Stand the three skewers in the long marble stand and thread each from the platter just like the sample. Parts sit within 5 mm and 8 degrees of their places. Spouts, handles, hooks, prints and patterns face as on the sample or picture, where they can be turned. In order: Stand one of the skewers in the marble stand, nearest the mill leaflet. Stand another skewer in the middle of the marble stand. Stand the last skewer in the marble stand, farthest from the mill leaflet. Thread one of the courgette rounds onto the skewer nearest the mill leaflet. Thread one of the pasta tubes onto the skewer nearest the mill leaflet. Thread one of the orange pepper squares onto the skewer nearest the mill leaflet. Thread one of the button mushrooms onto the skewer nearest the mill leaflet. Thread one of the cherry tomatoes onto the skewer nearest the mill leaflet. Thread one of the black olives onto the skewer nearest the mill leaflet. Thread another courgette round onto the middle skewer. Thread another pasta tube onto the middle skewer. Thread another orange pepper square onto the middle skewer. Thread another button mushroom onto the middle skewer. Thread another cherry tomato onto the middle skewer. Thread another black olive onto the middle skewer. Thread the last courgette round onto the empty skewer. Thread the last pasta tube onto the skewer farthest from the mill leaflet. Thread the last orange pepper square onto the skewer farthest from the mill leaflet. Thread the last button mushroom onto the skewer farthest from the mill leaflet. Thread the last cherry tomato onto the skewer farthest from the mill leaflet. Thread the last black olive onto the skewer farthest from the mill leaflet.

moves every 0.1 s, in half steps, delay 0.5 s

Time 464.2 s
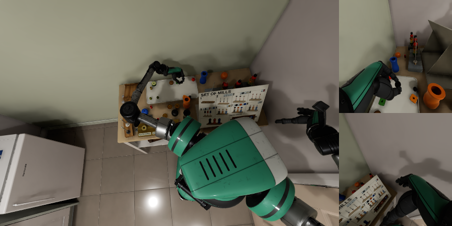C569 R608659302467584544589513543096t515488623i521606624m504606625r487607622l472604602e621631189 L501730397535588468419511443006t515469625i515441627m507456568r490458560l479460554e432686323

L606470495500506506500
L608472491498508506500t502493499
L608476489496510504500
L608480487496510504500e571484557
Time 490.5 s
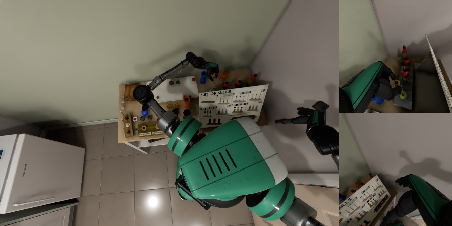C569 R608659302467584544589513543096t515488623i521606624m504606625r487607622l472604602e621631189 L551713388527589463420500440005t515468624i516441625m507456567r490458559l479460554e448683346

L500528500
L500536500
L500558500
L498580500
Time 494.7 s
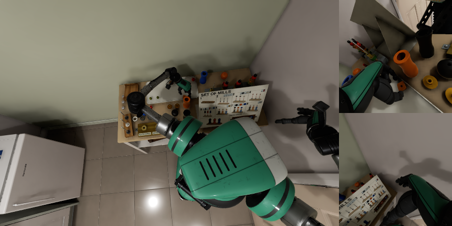C569 R608659302467584544589513543096t515488623i521606624m504606625r487607622l472604602e621631189 L503757384497600491407501536027t515483624i515424626m506456574r490460566l479461559e439684336

hold
L494506504502502500500
L490510506502502502500
L490514506
L494516504
L498516502
L500514500
L500512500
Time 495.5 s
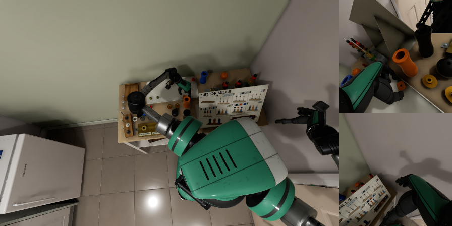C569 R608659302467584544589513543096t515488623i521606624m504606625r487607622l472604602e621631189 L503758384497600492407500536027t515483624i515424626m506456574r490460566l479461559e439684336

L500508500
L500504500
L500502500
hold
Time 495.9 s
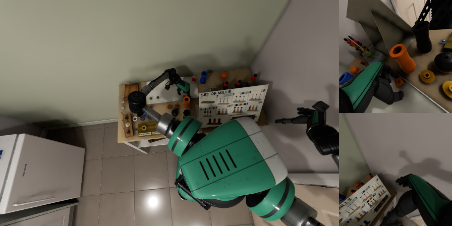C569 R608659302467584544589513543096t515488623i521606624m504606625r487607622l472604602e621631189 L502761385496600492407499537027t515483624i515424626m506456574r490460566l479461559e440684337

hold
hold
L500502500t500495500i500506500
L502502500
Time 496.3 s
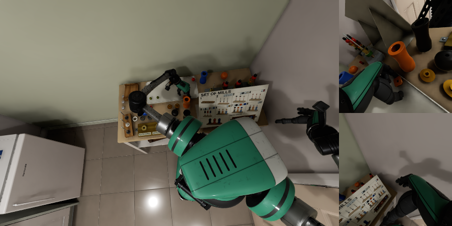C569 R608659302467584544589513543096t515488623i521606624m504606625r487607622l472604602e621631189 L502763385496600492407499536027t515483624i515424626m506456574r490460566l479461559e440684337

L504504498t500499500i500502500
L504506496t500495499i500505499m500500499r500500499
Lt500499500i500501500m500500501r500500501
Lt500498500i500503500m500500499r501500500
Lt500497500i501504500m500500498r500500498l500500498
Li500504499m500500497r500500497
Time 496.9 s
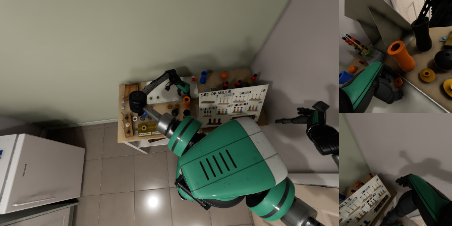C569 R608659302467584544589513543096t515488623i521606624m504606625r487607622l472604602e621631189 L502763385496600492407499536022t515479624i515428626m506456574r490460566l479461559e440685337

Li500504499m500500497r500500497l500500497
L498502500t500497499i500504499m500500497r500500497l500499498
L500500500
Lm500500498r500499498l500499499
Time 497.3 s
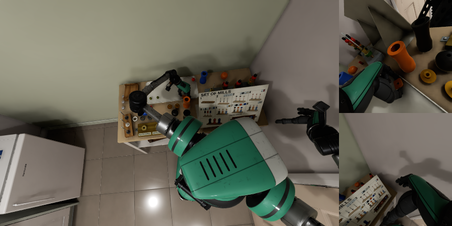C569 R608659302467584544589513543096t515488623i521606624m504606625r487607622l472604602e621631189 L502763385496600492407500536018t515477624i515431625m506457573r490460566l479461559e440685337

L500498502t500498500
hold
Ll501500499
Lt500497500i500503500
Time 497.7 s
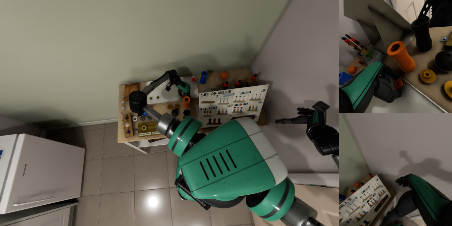C569 R608659302467584544589513543096t515488623i521606624m504606625r487607622l472604602e621631189 L502764385496600492407499537014t515474624i515434625m506457569r490460562l478460556e440685337

L500498500
L500486500
L502470500t500496499i500504499
L514446499504494502500
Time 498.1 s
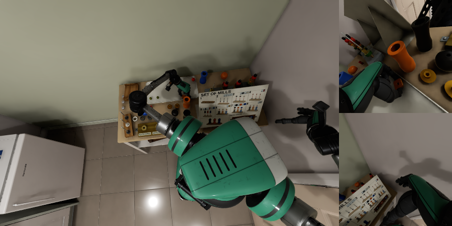C569 R608659302467584544589513543096t515488623i521606624m504606625r487607622l472604602e621631189 L502763385496600492407499536014t515474624i516434625m506457568r490459561l478459555e440685337

L528426501506488502500
L550418506510482504500
L568420509510478506500
L579424516510476508500
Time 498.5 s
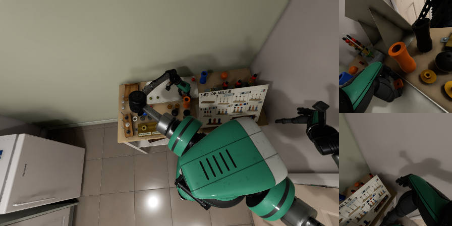C569 R608659302467584544589513543096t515488623i521606624m504606625r487607622l472604602e621631189 L502762385496600492407499536014t515474624i515434625m506457568r490459560l479460554e440684337

L581430522508476506500
L581432524504478504500
L583434524502480502500
L585436524500482498500
